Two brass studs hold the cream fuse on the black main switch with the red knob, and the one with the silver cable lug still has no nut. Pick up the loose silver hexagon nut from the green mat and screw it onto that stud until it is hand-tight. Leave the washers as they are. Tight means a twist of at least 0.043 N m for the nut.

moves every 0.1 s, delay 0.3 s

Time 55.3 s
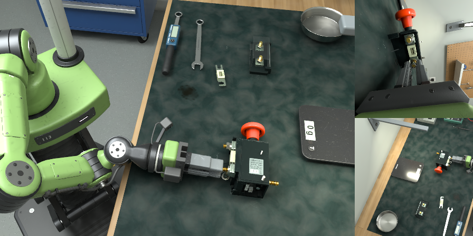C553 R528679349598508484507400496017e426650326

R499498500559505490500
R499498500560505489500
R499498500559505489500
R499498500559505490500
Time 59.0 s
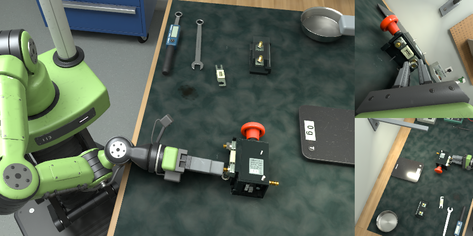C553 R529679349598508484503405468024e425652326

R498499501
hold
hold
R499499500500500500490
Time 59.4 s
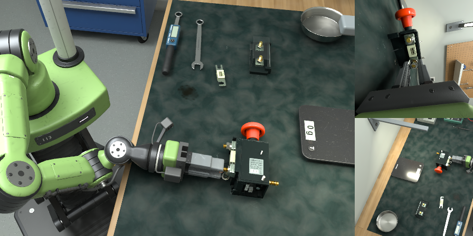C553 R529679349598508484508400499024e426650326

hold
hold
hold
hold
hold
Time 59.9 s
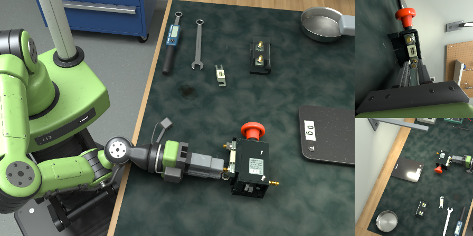C553 R529679349598508484508400499023e426651326

R499499501504500499496
R499499501525502496500
R499499501547503492500
R499499501557504490500
R499498501559505490500
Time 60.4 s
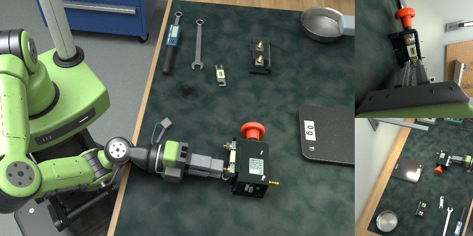C553 R529679349598507484507400497017e426651326

R499498501559505490500e493509500
R499498501559505490500
R499498500559505489500
R499498500560505489500
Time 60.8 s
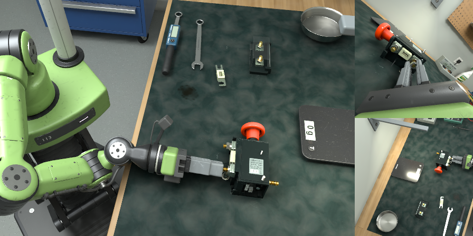C553 R529679349598508485494431428017e424653326

R499498500559505489500
R499498500559505490500
R499498500559505490500e495512502
R499498500560506490500
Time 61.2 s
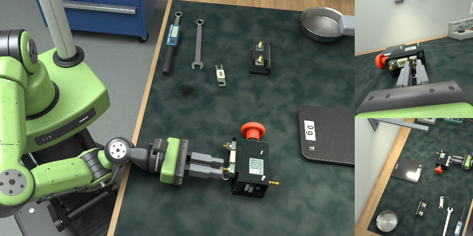C553 R529679349599508485484513402017e421657326

R499498499560506490500
R499498499555505491500
R499499499534503494500
R499499499513502498500
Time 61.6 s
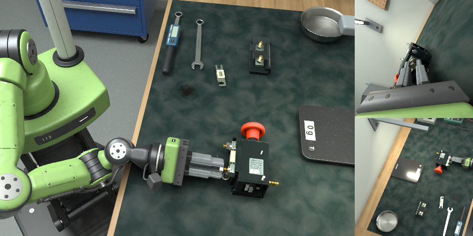C553 R529679349599508485486585450017e419661327

hold
hold
R499499500500500500510
R499499499500500500507
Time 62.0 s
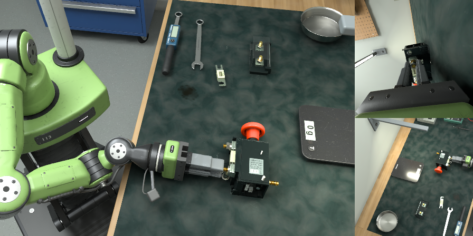C553 R529679349599507485493600501017e418664327

hold
hold
hold
hold
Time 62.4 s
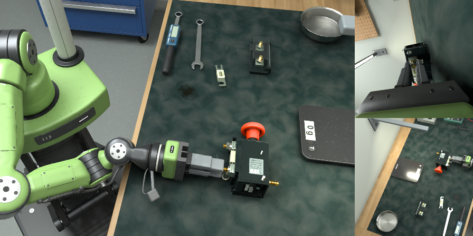C553 R529679349599507485493600502017e417664327

R498498502495500501500
R498498502475498504500
R499499501453496508500
R499499500443496510500
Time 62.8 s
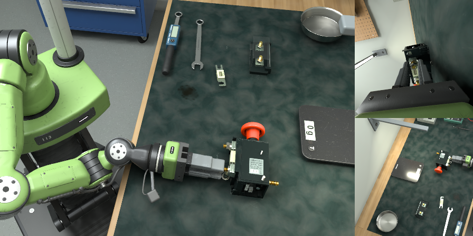C553 R529679349599508485492600501024e417663327

R499499500441496510500
R499499501440495510500e504493499
R499499501440495510500
R499498500441495510500
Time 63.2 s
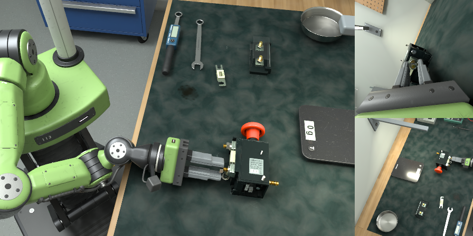C553 R529679349598508484485584447024e419660326

R499498500441495510500
R499498501441495510500
R499499501440495510500
R499499501440495510500
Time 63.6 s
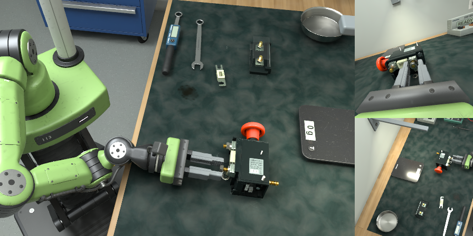C553 R529679349598508485485498401024e421657326

R499499501440495510500
R499498500441496510500e505495501
R499498500445496509500
R499499500465497506500
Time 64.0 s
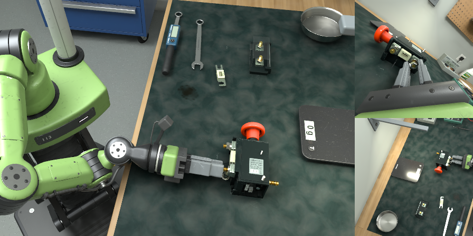C553 R529679349599508485497421439024e424652326

R499500500487499502500
hold
hold
hold
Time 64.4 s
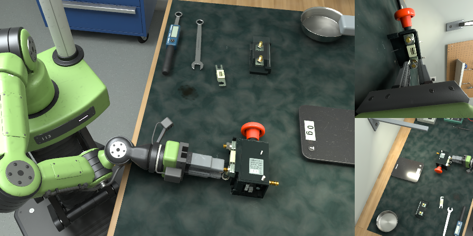C553 R529679349598508485508400499024e426650326

hold
R499499501500500500490
hold
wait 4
R498499500513501498500
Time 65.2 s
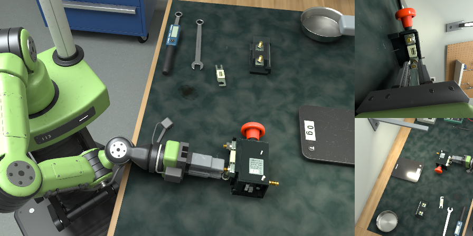C553 R529679349598508484508400499019e426650326

R498499501536503494496
R498499501553504491500
R498498501559505490500
R498498501560505490500
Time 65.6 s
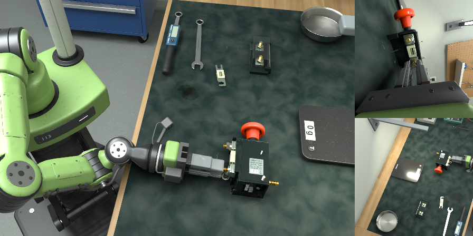C553 R529679349598508485507401492017e426650326

R498498501560505489500
R498498500560505489500
R499498500560505489500
R499498500560505490500
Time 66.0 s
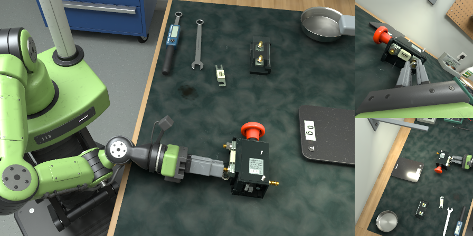C553 R529679349598508484493439421017e424653326

R499498500559505490500e491511500
R498498500559505490500
R498498500559506489500
R498498500560506490500
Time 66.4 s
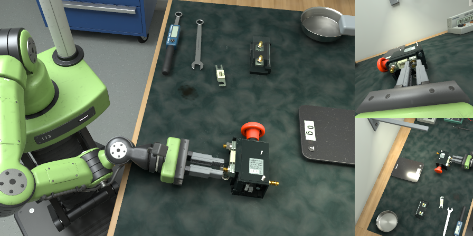C553 R529679349599508485483524404017e421656326

R498498500560505490500
R498498500546504492500
R498499500523503496500
hold
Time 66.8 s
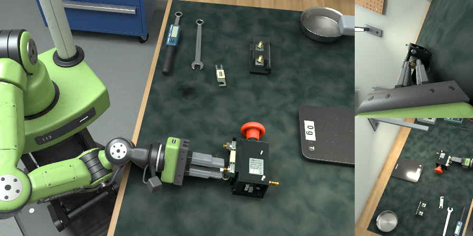C553 R529679349599508485487591460017e418662327

hold
R498499500500500501510
R498499500500500501507
hold
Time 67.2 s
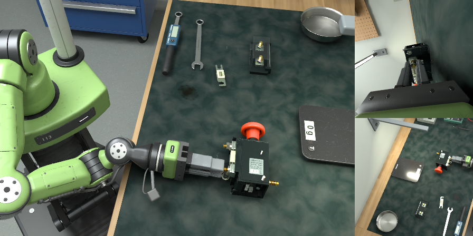C553 R529679349599507484493600502017e417664327

hold
R499498501495500500500
R500498501475498504500
R499499501454496508500
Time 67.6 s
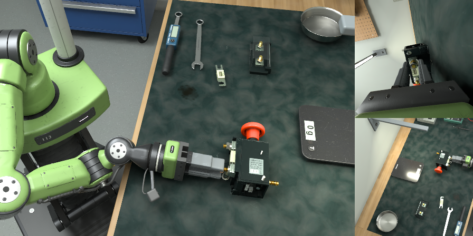C553 R529679349598508484492600502024e417664327

R499499500443495510500
R499498500441495510500
R499498501440495510500
R499499501440495510500
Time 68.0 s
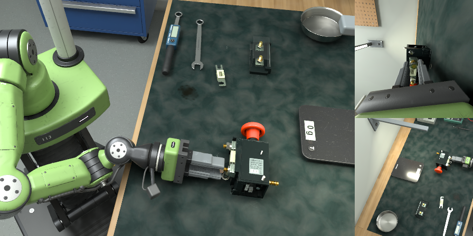C553 R529679349598508484489597477024e418662327

R499499500440495510500
R499499500440495510500e505495500
R499498501441495510500
R499499501441495510500
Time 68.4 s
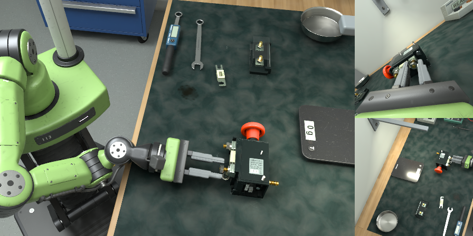C553 R529679349599508485483531407024e421657326

R499499501441495509500
R499499500440495509500
R499498500440496510500
R499498500445496509500
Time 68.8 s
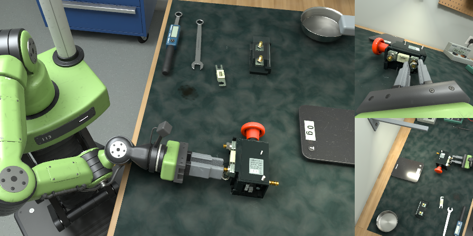C553 R529679349598508485492445417024e423653326

R499499501465497506500
hold
hold
R499499500500500500500
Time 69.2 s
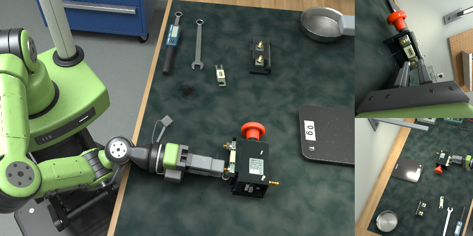C553 R529679349599508485506401487024e426650326

R499499500500500500490
hold
R498498501
hold
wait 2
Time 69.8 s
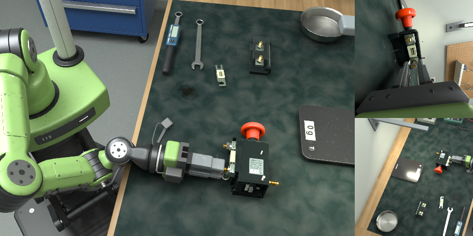C553 R529679349599508485508400499024e426650326

R499499500504501499500
R499499500524502496496
R499499500546504492500
R499499500557505490500
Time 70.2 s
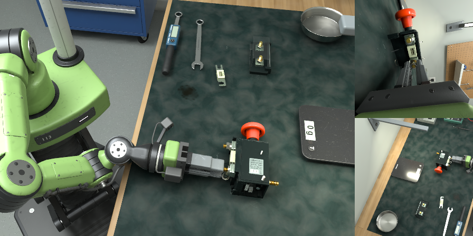C553 R529679349599508485508400499017e426650326

R499499500560505490500e491510499
R499499500559505490500
R499499500559505490500
R499499500560505490500
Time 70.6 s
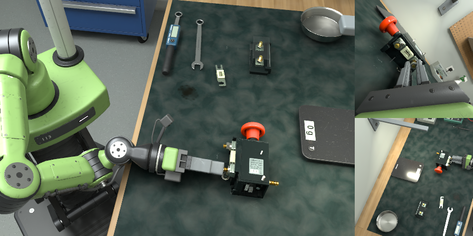C553 R529679349598508484498417445017e425652326

R499499500560505490500
R499499500559505490500
R499499500559506490500
R499499500559506490500
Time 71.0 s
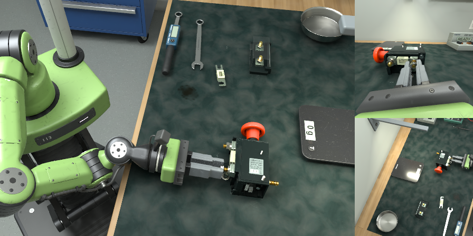C553 R529679349599508485486491401017e422656326

R499499500560506490500
R499499500560505490500e494510502
R499499500555505491500
R499499500535503494500
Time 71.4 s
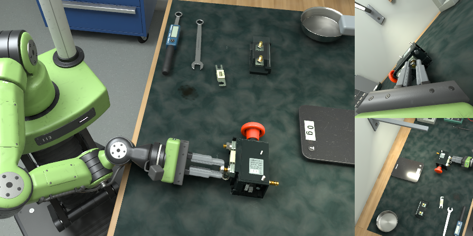C553 R529679349599508485483563424017e420660326

hold
hold
hold
R499499500500500501510
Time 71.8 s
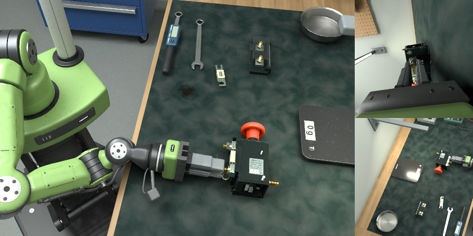C553 R529679349599507485492600499017e418664327

R499499500500500501507
hold
hold
hold
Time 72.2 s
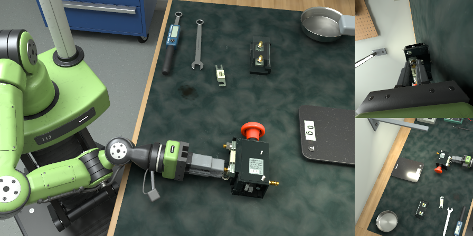C553 R529679349599508485492600501017e418663327

hold
R499498501487499502500
R499498501464497506500
R499499501447496509500
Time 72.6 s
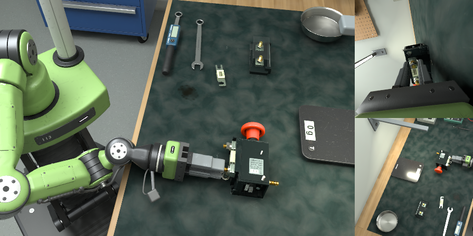C553 R529679349599508485492600501024e418663327

R499499501441495510500
R499499501441495510500e504493499
R499498500441495509500
R499498500440495509500
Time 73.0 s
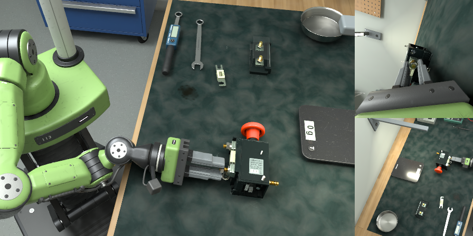C553 R529679349598508485486589457024e419660326

R499498500440495510500
R499499501441496510500
R499499501441495510500
R499499501441495510500
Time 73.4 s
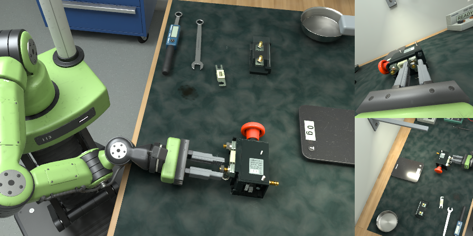C553 R529679349599508485484520403024e421657326

R499498500440495510500
R499498500440495510500
R499499500440496510500
R499499501454497507500e502500501
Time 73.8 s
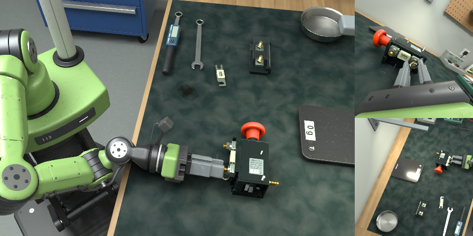C553 R529679349599508485495428430024e424653326

R499498501477498504500
hold
hold
hold
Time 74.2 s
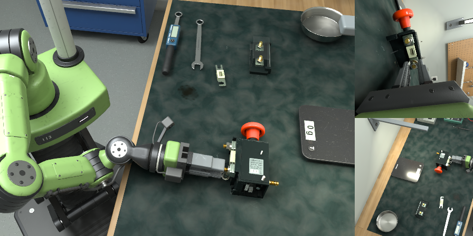C553 R529679349598508484507400493024e426650326

R499499500500500499490
hold
hold
hold
hold
